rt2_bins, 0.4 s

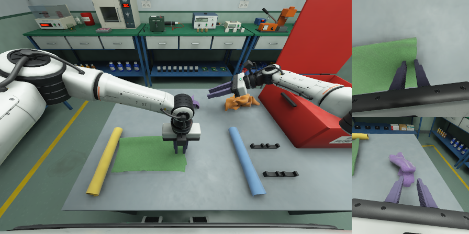R 668 -190 912, 28 77 -57, 94 -35 0, 39. L 385 -20 815, 0 -1 -100, 0 -100 1, 23. Base. Head 0 48. Camera 148 0 1299, 67 0 -74, 0 -100 0

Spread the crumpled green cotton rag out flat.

0 128 128 128 128 128 128 177 128 131 128 128 128 128 236 128 128 128 128 128
